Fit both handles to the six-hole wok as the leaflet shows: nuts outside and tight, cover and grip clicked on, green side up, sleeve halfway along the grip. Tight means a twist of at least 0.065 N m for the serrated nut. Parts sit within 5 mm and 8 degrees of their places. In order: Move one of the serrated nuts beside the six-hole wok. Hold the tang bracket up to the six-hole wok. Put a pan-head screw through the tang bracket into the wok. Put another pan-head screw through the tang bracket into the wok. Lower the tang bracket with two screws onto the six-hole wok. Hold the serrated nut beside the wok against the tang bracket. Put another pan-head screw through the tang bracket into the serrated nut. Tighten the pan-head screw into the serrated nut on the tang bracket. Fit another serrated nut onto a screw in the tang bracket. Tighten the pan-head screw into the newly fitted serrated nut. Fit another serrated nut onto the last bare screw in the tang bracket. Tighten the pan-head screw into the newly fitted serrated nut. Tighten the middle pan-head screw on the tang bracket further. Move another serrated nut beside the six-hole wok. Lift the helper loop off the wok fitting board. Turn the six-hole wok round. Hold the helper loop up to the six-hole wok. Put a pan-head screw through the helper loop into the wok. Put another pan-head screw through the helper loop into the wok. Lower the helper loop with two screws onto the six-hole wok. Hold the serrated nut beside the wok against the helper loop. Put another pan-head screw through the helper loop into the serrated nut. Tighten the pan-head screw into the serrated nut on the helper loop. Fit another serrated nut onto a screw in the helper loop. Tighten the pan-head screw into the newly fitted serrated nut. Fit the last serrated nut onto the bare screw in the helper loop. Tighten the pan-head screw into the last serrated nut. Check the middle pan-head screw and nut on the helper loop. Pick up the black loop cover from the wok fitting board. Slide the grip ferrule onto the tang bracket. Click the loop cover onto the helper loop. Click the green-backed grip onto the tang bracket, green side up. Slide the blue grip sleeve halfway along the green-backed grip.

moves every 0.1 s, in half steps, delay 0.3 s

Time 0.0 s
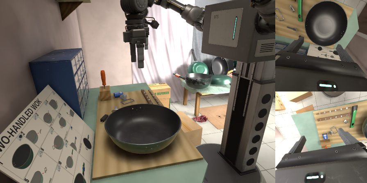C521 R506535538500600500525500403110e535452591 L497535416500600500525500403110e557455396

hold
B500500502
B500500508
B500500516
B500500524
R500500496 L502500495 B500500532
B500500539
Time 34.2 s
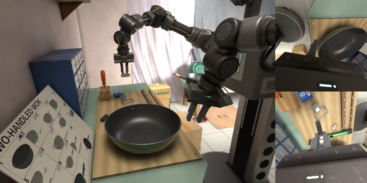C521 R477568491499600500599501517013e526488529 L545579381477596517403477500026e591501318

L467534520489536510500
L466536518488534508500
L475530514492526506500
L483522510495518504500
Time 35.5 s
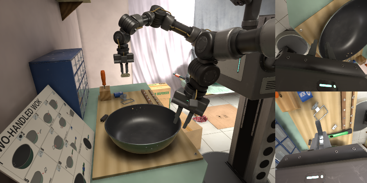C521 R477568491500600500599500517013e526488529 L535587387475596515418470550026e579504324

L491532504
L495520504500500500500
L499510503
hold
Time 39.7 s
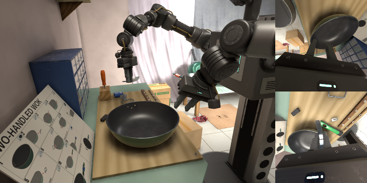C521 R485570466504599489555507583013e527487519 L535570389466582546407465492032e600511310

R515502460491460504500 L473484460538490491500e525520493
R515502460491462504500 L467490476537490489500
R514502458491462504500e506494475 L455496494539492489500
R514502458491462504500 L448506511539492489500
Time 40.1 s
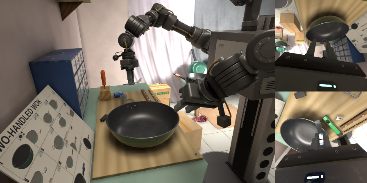C521 R488570458506599485529513595013e527487516 L532565375464568564407474475032e614520304

R516502458492460506500 L446510521535494490500
R516502459492460506500 L450510525531496490500
R515502460490460507500 L467508524519498493500
R515500460489462505500 L482506519
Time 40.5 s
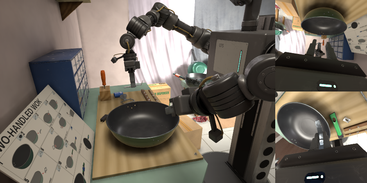C521 R491571449508598481502519598013e528487511 L524564373465552578407490465032e612524304

R516500459490462507500 L496504511
R516500458490462507500
R516502458491460509500
R514502458490462507500
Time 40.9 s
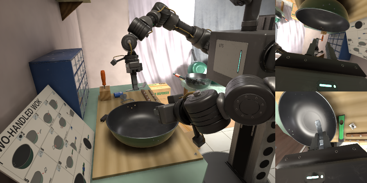C521 R494571441509597477474525593013e529487507 L516566378466543584407501463032e605528306

R515502460488462508500
R515502460489462510500
R516502459489462510500
R516500458489462510500
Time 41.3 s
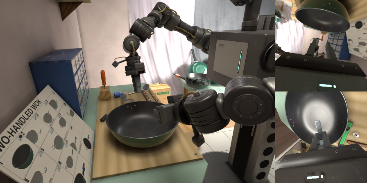C521 R497572432511596474448528581013e529488502 L516566378466542584407500462032e605528306

R516502458489462510500
R515502460489462510500
R515502460487462510500
R515500460488464512500
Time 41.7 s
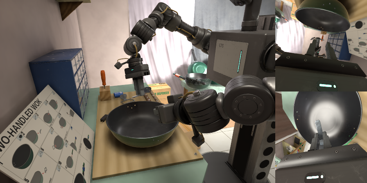C521 R500572424513594470427529561013e530489498 L516566378466543584407500463032e605528306

R514500458488464512500
R516500458488464512500
R516502459488462512500
R515502460488462512500
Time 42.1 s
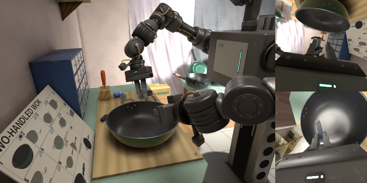C521 R503573415514593466411527537013e531490493 L516566378466543584407500463032e605528306

R515502460488464512500e501518478
R514502458486464513500e498522481
R515502460486464513500e502518479
R515500460487464515500e507512472
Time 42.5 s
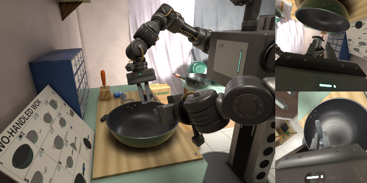C521 R505573407516591462403521510013e533491488 L516566378466543584407500462032e605528306

R516500459487464515500e508512474
R515500460487466515500e504518476 L500498500
R512502468490474511500
R507500477493482508500
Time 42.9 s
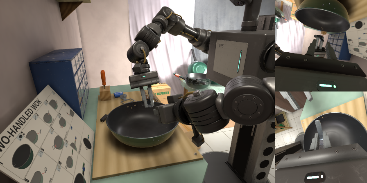C521 R508573398517589459402511483013e533495483 L516566378466543584407500462032e605528306

R506500489495490504500
hold
hold
R498500501500500500500
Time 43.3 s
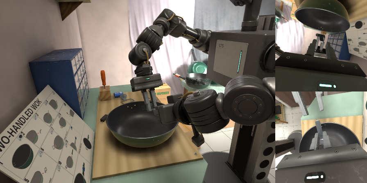C521 R510574391518588456407501464013e534498479 L516566378466543584407500462032e605528306

R500500500
L497504508
L492510521
L486516533
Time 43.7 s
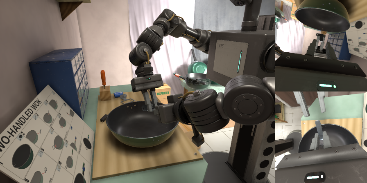C521 R511574391518588455407500462013e534498479 L516566378466543584407500463032e605528306

L484518536
L486514533
L489510525
L493506514
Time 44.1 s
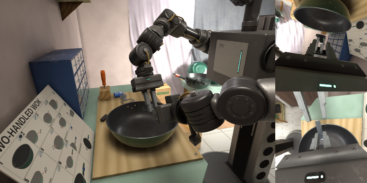C521 R511574391518588456407500462013e534498479 L515568381466542584407500463032e602529306

hold
hold
L500500500500500500468
hold
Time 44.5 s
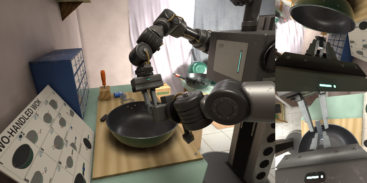C521 R511574391518588456407500462013e534498479 L512571387466543584407500463032e598530308

hold
hold
hold
hold
hold
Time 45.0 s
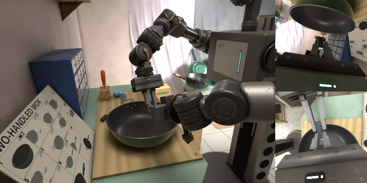C521 R511574391518588456407500462013e534498479 L512571387466542584407500463014e598530308

hold
R501498502500500500519
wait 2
L501498502
R495484509
R490456522
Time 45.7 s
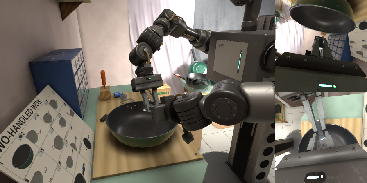C521 R511574391518588456407500462032e534498479 L512571387466543584407500463013e598530308

R486432535
R485424540
R488442550506504499486
R497476565516514497500
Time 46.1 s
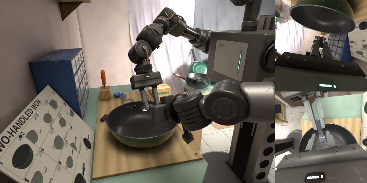C521 R510570393518588456407500462032e534495481 L512571387466543584407500463013e598530308

R503504578522524496500 L502500499493508519500
R505514586524528495500 L500500500479524549500e499488503
R505514588525530497500 L500498500468538574500
R505512588526530499500 L501498502464544585500
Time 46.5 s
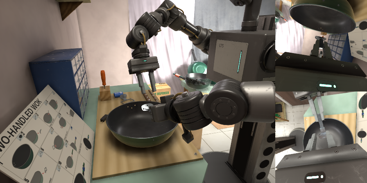C521 R508559403517590459406502466032e536486488 L512571387466543584407500463013e598530308

R504512584524528500500 L501500502464544585500
R504512584525528502500 L500500500464542585500
R505514586523530502500 L500500500464542585500e499488503
R506514590523530502500 L500500500464544585500
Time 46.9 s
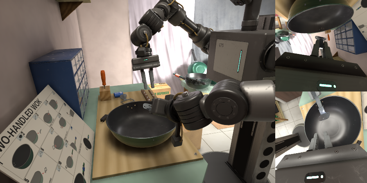C521 R509561418512594470401508485018e537479496 L512571387466543584409461483013e598528308

R505518592521530503500 L501498502464544585500
R504524591522530505500 L500498500465544587500e498488501
R505534586520528506500e488498532 L500500500465544587500
R506538579516522506500e481510535 L500500500464542585500
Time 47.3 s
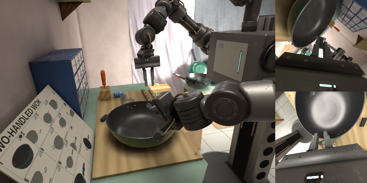C521 R510565438506599485401507510018e539474503 L512571387466543584455414526013e598526308

R507548576511514504500 L500500500464542585500
R505556573e470530549 L501500502464544585500
R506564570502502499500e462544555 L500498500464544585500
R505576568e454560563 L500500500464544585500
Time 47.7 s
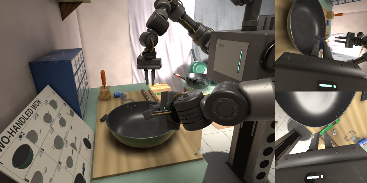C521 R512571455501600498404501529018e537473510 L512571387466542584522417551013e597523309

R505580568e456566562 L508508479473536574500
R507584572e460574565 L526522442488524554500
R507572563e468570559 L540534411501514539500
R507556548 L547538397504510533500
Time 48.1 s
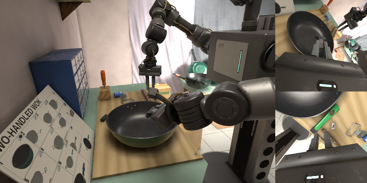C521 R513584470500600500405500532018e530482521 L512571387466543584576460551013e597521309

R503532530 L539532409505508529500
R501516513 L531526433503506521500
L519516460501506513500
R500500500 L508508483501502506500
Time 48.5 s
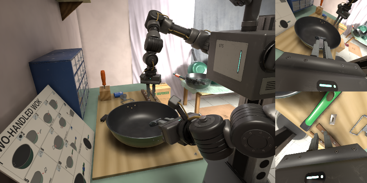C521 R514599482500600500405500532018e524495533 L519576372464534587591490541013e607527305

hold
hold
hold
L500498500
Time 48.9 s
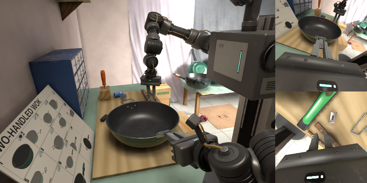C521 R514601484500600500405500532018e523496534 L523580362464529589593500538013e612530304

hold
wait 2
R498522501
R497542499
R497542499
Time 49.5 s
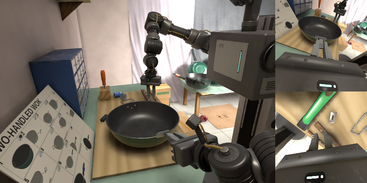C521 R514601484500600500405500532018e523496534 L523580362464529588592500538013e612530304

R500526500
R501514502
R501506502
R500502500
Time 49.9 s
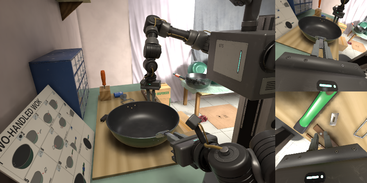C521 R514607484501600500405501532018e521501533 L523580362464529588592499538013e612530304

hold
hold
hold
hold
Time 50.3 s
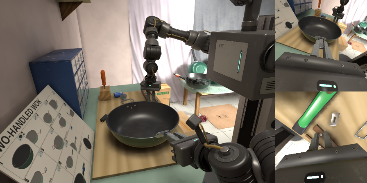C521 R514609484500600500405500532018e521502533 L523580362464529588592500538013e612530303

R500502500
hold
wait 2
R501498502500500500482
hold
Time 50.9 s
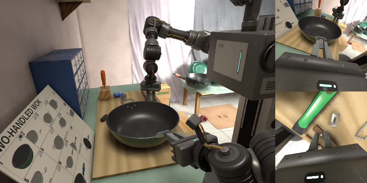C521 R514609484500600500405500532018e521503533 L523580362464529588592500538013e612530304

hold
R500500500
R501484497
R499454494498500501500
R500426480494496501500
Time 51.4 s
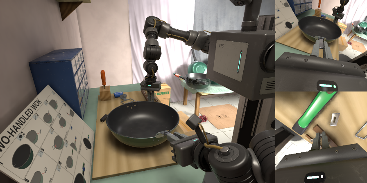C521 R514609484500600500405500532007e521502533 L523580362464529588592500538013e612530304

R499410459487494500500
R499414445481490498500e522452510
R496430444479490498500
R495448443476488496500
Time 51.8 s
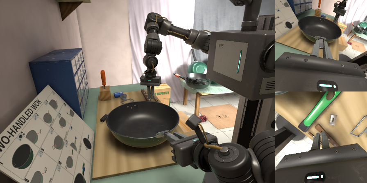C521 R514601482500600498405501531007e523497535 L523580362464529588592500538013e612530304

R497460435471484494500
R497468427467480491500
R495476418465480492500
R493484413465480492500
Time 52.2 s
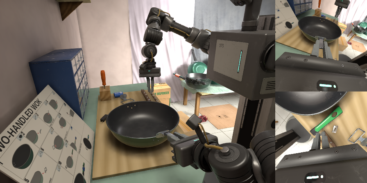C521 R513585469503598482403507522007e526490537 L523580362464529588592500538013e612530304

R492492411464480493500
R493496413464480493500
R493498419463482495500e482548489
R495498423463484497500
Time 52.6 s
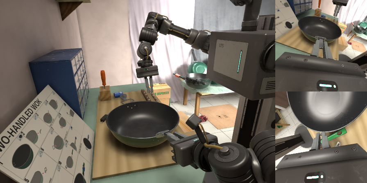C521 R512580452512591460401516505007e524496538 L523580362464529588592500538013e612530304

R495498423462484498500
R494496426462484498500
R494496426462486498500
R493496424462486498500
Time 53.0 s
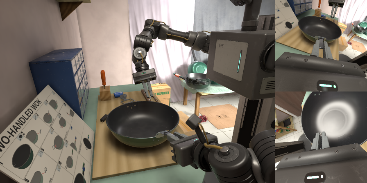C521 R510580438520580443402518490007e520505535 L523580362464529588592500538013e612530304

R494496426462486500500
R494496426461488501500
R496500425461490501500
R498508428461492501500
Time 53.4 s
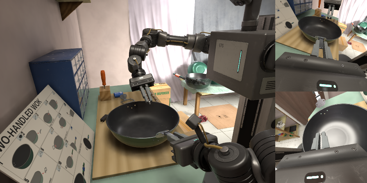C521 R509579420529560425405514473007e516518530 L523580362464529588592500538013e612530304

R501516436466492503500
R504526443474496501500
R507536453487498501500
R510550460
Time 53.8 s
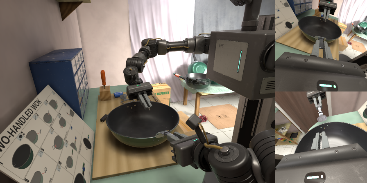C521 R508579407534541416407505465007e515533522 L523580362464529588592500538013e612530304

R512558464
R514558467
R509544476
R505528487
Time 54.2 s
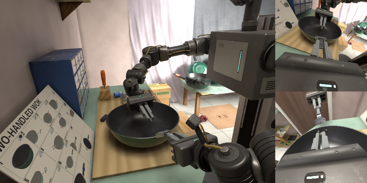C521 R509588396536532413408500462007e516544513 L523580362464529588592500538013e612530304

R505512496
hold
hold
hold
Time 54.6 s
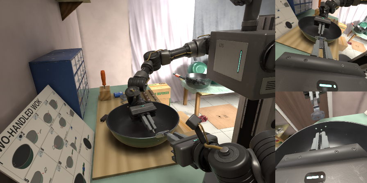C521 R511596391536532412408500462007e518550507 L523580362464529588592500538013e612530304

R500500500
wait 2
L499524503
L497546503
L496556506
L494548507
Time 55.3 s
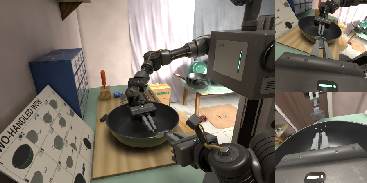C521 R511596391536532412408500462007e519550507 L523580362464529588592500538013e612530304

L492528517
L490510522
L491500519
L496498515
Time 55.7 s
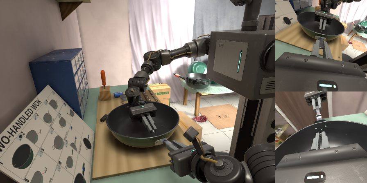C521 R511596391536532412408500462007e518550507 L522590363464529589593499538013e608534304

L498496510
L498496505
L499498503
hold
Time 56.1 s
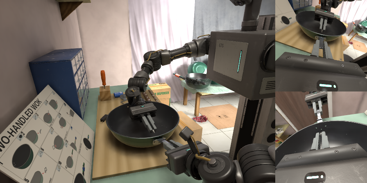C521 R511596391536532412408500462007e519550507 L521591366464529588592500538013e606535305

hold
hold
R519498489497488497500
R536498479494478496500
R535500475495480498500
